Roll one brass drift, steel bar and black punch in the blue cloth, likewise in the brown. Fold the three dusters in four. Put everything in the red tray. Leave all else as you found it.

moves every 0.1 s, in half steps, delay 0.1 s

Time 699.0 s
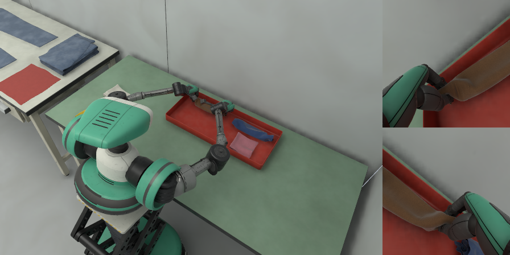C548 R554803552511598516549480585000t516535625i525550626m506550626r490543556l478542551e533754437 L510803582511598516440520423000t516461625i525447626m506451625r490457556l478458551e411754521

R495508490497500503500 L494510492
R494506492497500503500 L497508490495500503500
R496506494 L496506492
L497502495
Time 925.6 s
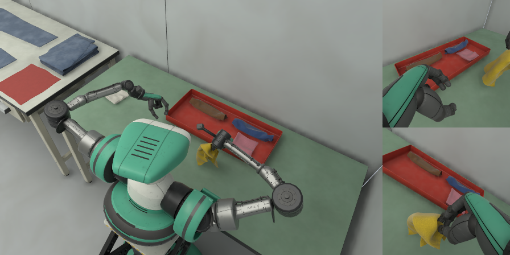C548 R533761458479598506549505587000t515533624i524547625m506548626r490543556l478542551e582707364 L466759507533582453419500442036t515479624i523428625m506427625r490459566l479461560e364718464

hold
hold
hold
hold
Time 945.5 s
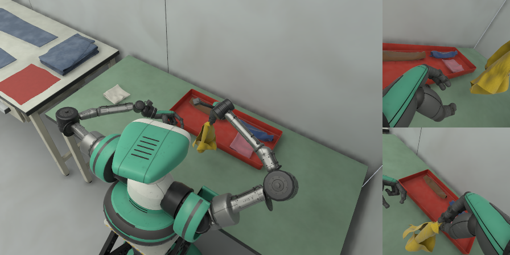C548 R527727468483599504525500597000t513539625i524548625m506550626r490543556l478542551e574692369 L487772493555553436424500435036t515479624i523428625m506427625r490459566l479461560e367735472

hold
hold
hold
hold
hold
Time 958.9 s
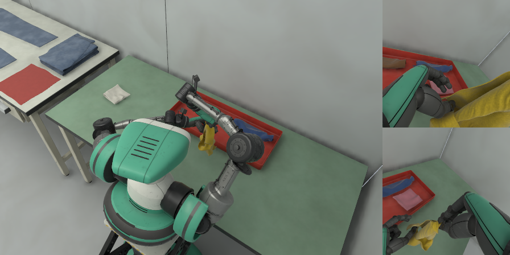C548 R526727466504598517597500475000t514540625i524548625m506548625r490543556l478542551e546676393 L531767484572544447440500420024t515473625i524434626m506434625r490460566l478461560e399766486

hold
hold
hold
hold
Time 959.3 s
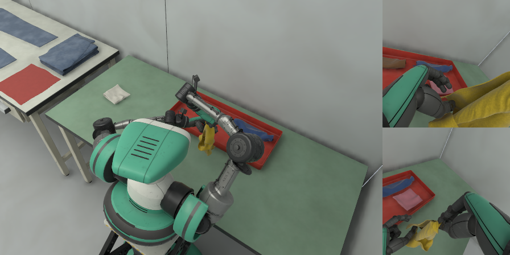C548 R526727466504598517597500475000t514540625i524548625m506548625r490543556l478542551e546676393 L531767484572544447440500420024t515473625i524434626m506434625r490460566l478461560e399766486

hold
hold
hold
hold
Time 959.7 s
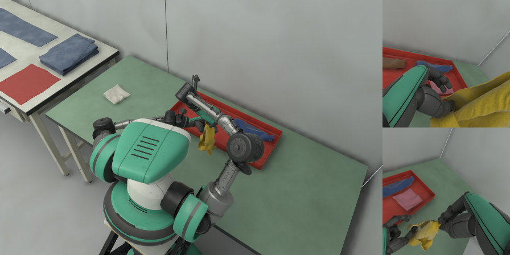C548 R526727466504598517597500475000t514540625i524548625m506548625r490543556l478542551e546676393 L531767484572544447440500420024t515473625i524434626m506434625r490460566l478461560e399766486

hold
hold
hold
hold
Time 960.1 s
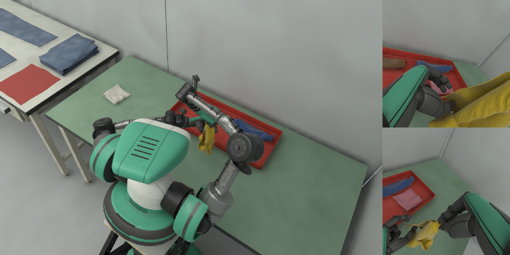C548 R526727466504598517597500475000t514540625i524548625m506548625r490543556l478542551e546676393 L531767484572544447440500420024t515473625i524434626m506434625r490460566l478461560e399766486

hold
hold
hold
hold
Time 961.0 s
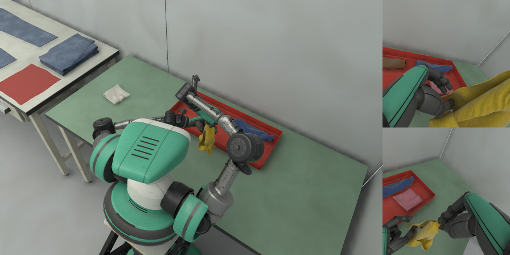C548 R526727466504598517597500475000t514540625i524548625m506548625r490543556l478542551e546676393 L531767484572544446440500420015t515468625i524438626m506437625r490460566l478461560e399766486

L496500492t500494500i500506500m500505500
L496498492t500494500i500507500m500505500
Lt500494500i500507500m500505500
Lt499493500i500507499m500506500
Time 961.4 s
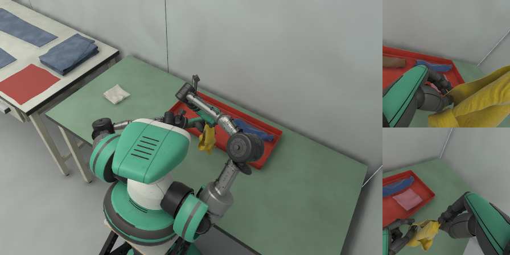C548 R526727466504598517597500475000t514540625i524548625m506548625r490543556l478542551e546676393 L530767482572544447441500420002t516461625i524445626m506443626r490460566l478461560e398766485

Li499507498m500506500
Lt500493498m500506499
Lt501486496i497506498m499505497
Lt503471489i495513495m498511493r500500498l501500498
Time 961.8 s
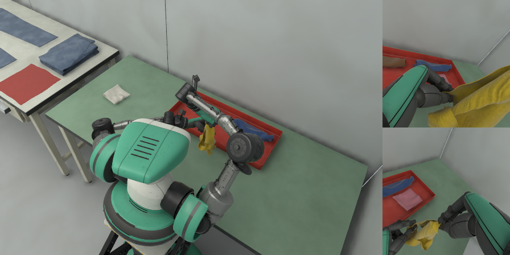C548 R526727466504598517597500475000t514540625i524548625m506548625r490543556l478542551e546676393 L530767482572544447440500420000t514460626i525449626m507448627r490460566l478461560e398766486

Lt505458479i493519491m498517489r500500497
Lt507455476i493521490m499520488r500500497l501500497
Lr500500497
Lr500500497l501500497
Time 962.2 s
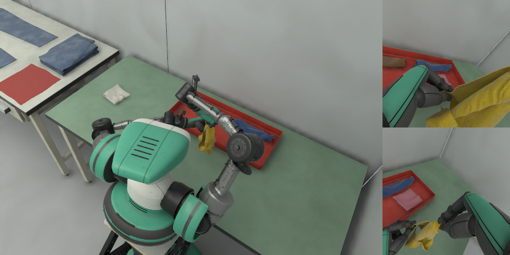C548 R526727466504598517597500475000t514540625i524548625m506548625r490543556l478542551e546676393 L530766482572544447440500420000t513456625i525451625m506448625r490460563l479461557e398766486

Lr500500497
Lr500500497l500500498
Lr500500497l500500498
Ll500499498
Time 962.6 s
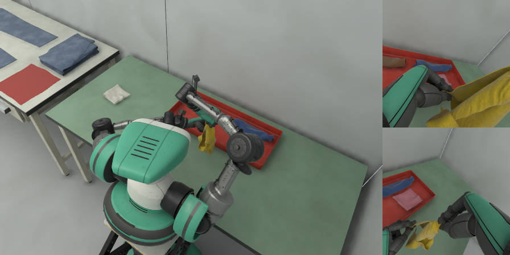C548 R526727466504598517597500475000t514540625i524548625m506548625r490543556l478542551e546676393 L530766482572544447440500420000t513456625i525451625m506448625r490460560l479461554e398766486

Lr500499498
Ll500499499
Ll500499499
Lr499499499
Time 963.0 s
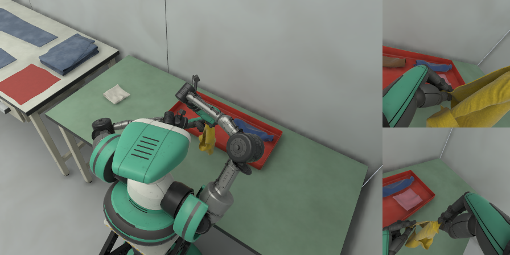C548 R526727466504598517597500475000t514540625i524548625m506548625r490543556l478542551e546676393 L530766482572544446440500420000t513456625i525451625m506448625r491459557l479460552e398766486

Ll500499499
Lr499499499
Lr500498499
hold
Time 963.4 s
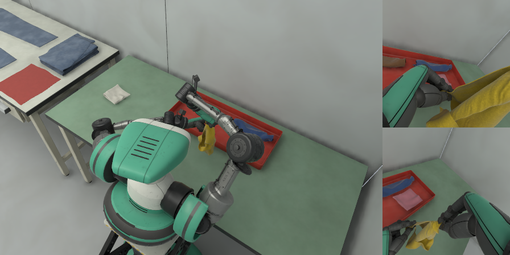C548 R526727466504598517597500475000t514540625i524548625m506548625r490543556l478542551e546676393 L530766482572544446440500420000t513456625i525451625m506448626r490458556l478459551e398766486

hold
hold
hold
hold
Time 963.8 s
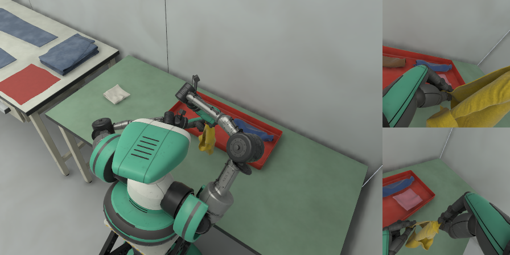C548 R526727466504598517597500475000t514540625i524548625m506548625r490543556l478542551e546676393 L530766482572544447440500420000t513456625i525451625m506448626r490457556l478458551e398766486

hold
R500498500500498500500 L494500500501500503500
R500500500500496500500 L489500502
R503500499502492501500 L482498504503500503500
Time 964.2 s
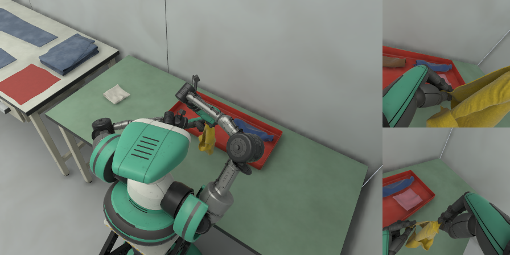C548 R526727466504598517597500476000t514540625i524548625m506548625r490543556l478542551e546676393 L530767482572544447440500420000t513456625i525451625m506448625r490457556l478458551e397766486

R503500499502490501500 L477498505504502506500
R503500497502488501500 L471498505504502506500
R503502497502484501500 L466496506506502506500
R505502497502482501500 L463496509506502508500
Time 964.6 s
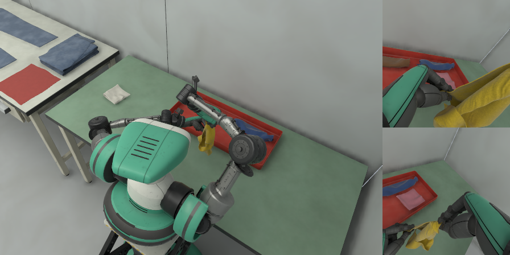C548 R526728465503598518598501482000t514540625i524548625m506548625r490543556l478542551e548676391 L525767483570548447440500420000t513456625i525451625m506448625r490457556l478458551e393762485

R505502497502480501500e515502480 L461494508508502509500e465460497
R505502497502478501500 L462494506508502509500
R508502496502476501500 L463494504509502511500
R508502496502476501500 L468492502508504513500
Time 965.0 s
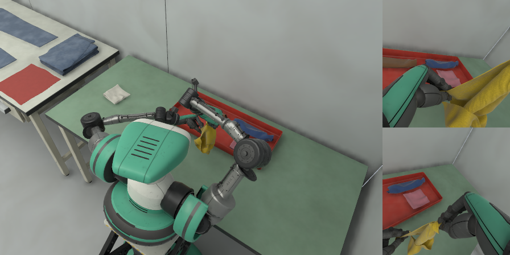C548 R527728465500598519600501496000t514540625i524548625m506549625r490543556l478542551e552677388 L517766485567554449439501421000t513455625i525451625m506448625r490457556l478458551e386755484

R508504496502478501500 L472492501508502513500
R508506496502478501500 L475488500507500511500
R508506494502478501500 L477488501509500511500
R508504494502476501500 L477486499508500513500
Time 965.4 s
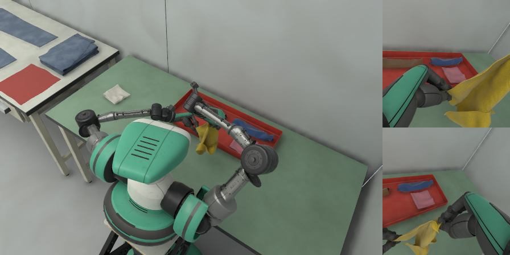C548 R529729465496598520599502513000t514540625i524548625m506549626r490543556l478542551e557679383 L511764486562562452438500421000t513455625i525451625m506448625r490457556l478458551e382750483

R508504496502476501500 L479482499508500513500
R508506496499476502500 L482480498508498513500
R508506494499478502500 L482480498508498513500
R510506495499478502500 L482480498508498513500
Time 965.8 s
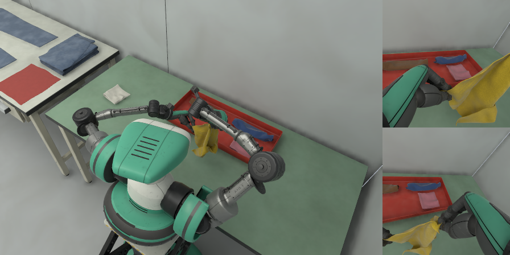C548 R530730464492598520596502529000t513540625i524548625m506549626r490543556l478542551e563682379 L507761486556570456439499421000t513455625i525451625m506448625r490457556l478458551e381747483

R510508495500476500500e534530486 L484478497508500513500
R511508493500476500500e534532486 L487478496508500513500
R511508493499478502500 L489478496508500513500
R510508495499478502500 L489478494506500513500
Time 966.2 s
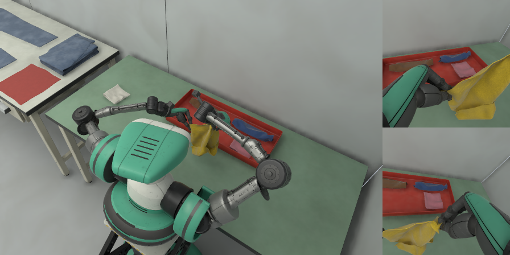C548 R532732462488598517590503544000t513540625i524548625m506549626r490543556l478542551e569687376 L503757486550577461440498420000t513455625i525451625m506448625r490457556l478458551e382745484

R508508494499476502500 L489480494506500513500
R508510494500476500500 L489482494508498513500
R508510494500476500500 L492482493508498513500
R508510496499478502500 L492480493508498513500
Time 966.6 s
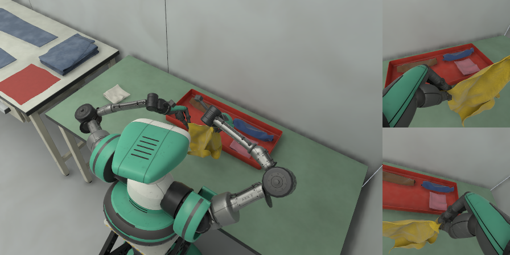C548 R533734461484598515581504558000t514541625i524548625m506549626r490543556l478542551e574692372 L500754485543583465441496419000t513455625i525451625m506448625r490457556l478458551e385744486

R508510496497478501500 L494480494506498515500
R506510496497476501500 L494482494506498515500
R506510496498476499500 L494482492506500515500
R504512495498476499500 L492482491508500513500
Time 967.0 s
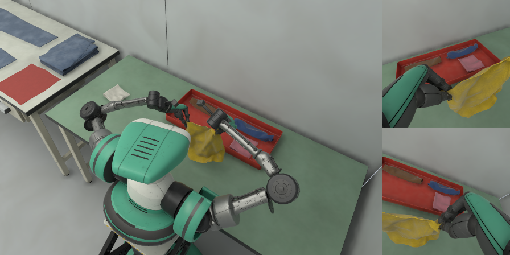C548 R535736460482598510570506571000t514541625i524548625m506549626r490543556l478542551e577697368 L499750484535588469443495418000t513455625i525451625m506448625r490457556l478458551e390743490

R504512495498478499500 L492482491508500513500
R502514494498478499500 L494482494506498513500
R503514497498478499500 L496482494506498513500
R503512497498480499500e506512489 L496484494506498513500
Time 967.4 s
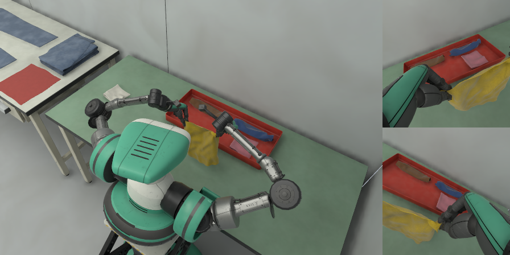C548 R535739459481598506558507581000t514541625i524548625m506549626r490543556l478542551e580701366 L497746482527593474443493418000t513455625i525451625m506449625r490457556l478458551e396741492

R503510497498484499500e501504490 L496486492504500512500
R501508496498486499500e503506492 L498488493503500510500
R499506497498488499500 L499488496504500508500
R499506497497490501500 L499492497504500506500
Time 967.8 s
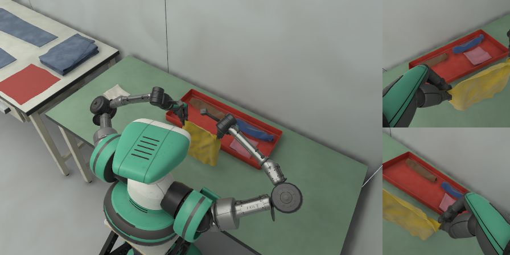C548 R536741458481598502548508588000t514541625i524548625m506549626r490543556l478542551e581703364 L496744481520595477445492417000t513455625i525451625m506449625r490457556l478458551e402738495

R501504498500492500500 L499494497
R501502498500496500500 L499498497501500503500
R500500500
hold
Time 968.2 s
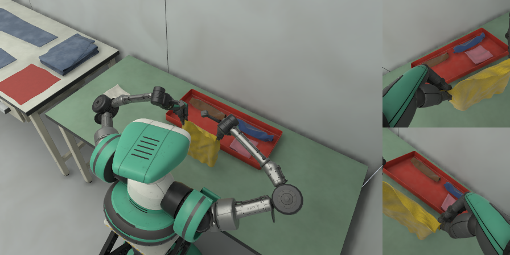C548 R536742458480598500543508590000t514541625i524548625m506549626r490543556l478542551e581704363 L496743481517596479445492417000t513455625i525451625m506449625r490457556l478458551e404737495

hold
hold
hold
hold
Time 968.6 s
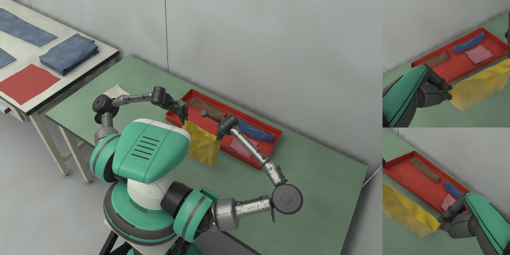C548 R536742458480598500543508590000t514541625i524548625m506549626r490543556l478542551e581704363 L496743481517596479445491417000t513455625i525451625m506449625r490457556l478458551e404737495

hold
hold
hold
hold
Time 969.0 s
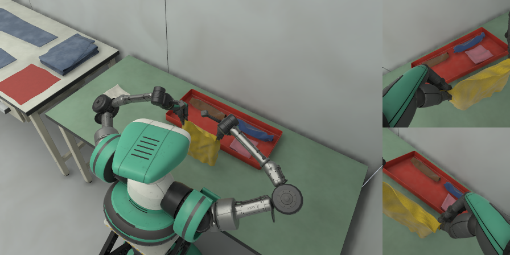C548 R536742458480598500543508590000t514541625i524548625m506549626r490543556l478542551e581704363 L496743481517596479445491417000t513455625i525451625m506449625r490457556l478458551e404737495

hold
hold
R499490497e508514509 L498490499e504500499
R499474497e514528520 L499472497e511496498
R499456496501500498500e514530528 L499454497501500498500e515484492
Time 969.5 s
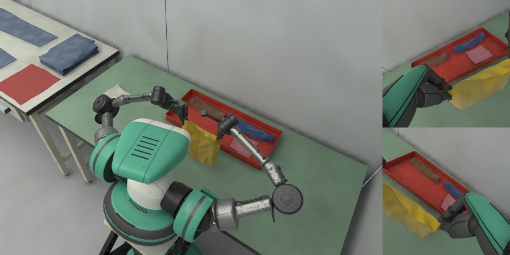C548 R536741458480598500543508590000t514541625i524548625m506549626r490543556l478542551e582705364 L496741481517596479445491417000t513455625i525451625m506449625r490457556l478458551e404737495

R501448498e509524530 L499446497e518478491
R501448498e504522531 L498450499e520478492
R502462501e500518525 L500462500e516482491
R501474503e497518522 L503474503e508484488
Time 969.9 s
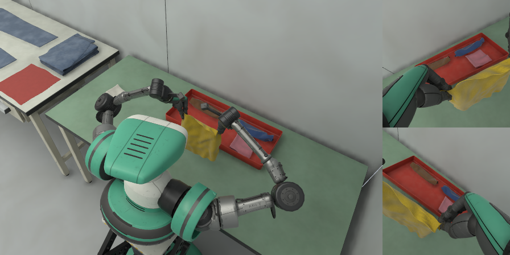C548 R536730458481598501543508590000t514541625i524548625m506549626r490543556l478542551e584710370 L495731480518596479445492417000t513455625i525451625m506449625r490457556l478458551e408733494

R501488504499500502500e495526521 Le506494487
R501500503e497526516 L501498503499500502500
Re500518506
hold
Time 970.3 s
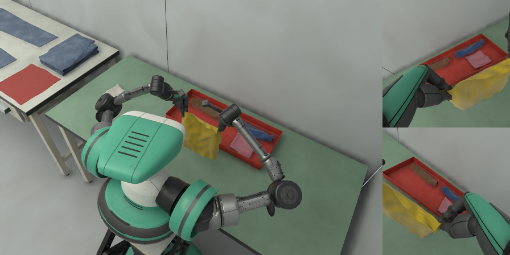C548 R536729458480598500543508590000t514541625i524548625m506549626r490543556l478542551e583715374 L496729480517596479445491417000t513455625i525451625m506449625r490457556l478458551e409732492

hold
hold
hold
R499500497498500499500 L499500497
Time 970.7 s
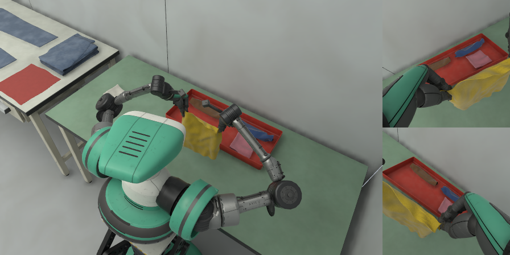C548 R536729458480598500543508590000t514541625i524548625m506549626r490543556l478542551e583715374 L496729481517596479445491417000t513455625i525451625m506449625r490457556l478458551e410732492

R497504497 L497504495e490490499
R497508495 L496508494e482486498
R496510492 L496510494499498502500e484484499
R496512492498500499500 L494512492e484490499
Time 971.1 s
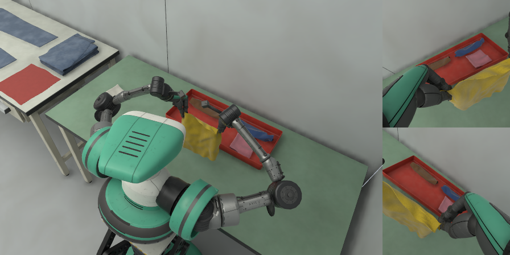C548 R536730458480598500543509590000t514541625i524548625m506549626r490543556l478542551e583716374 L495730480517596479445491417000t513455625i525451625m506449625r490457556l478458551e408731492

R494514492 L495514490499500502500e486490497
R494518492496498499500 L494516492e482494496
R493520489 L492518491497500501500e482494496
R493524489496500501500 L491522489497500503500e484500497
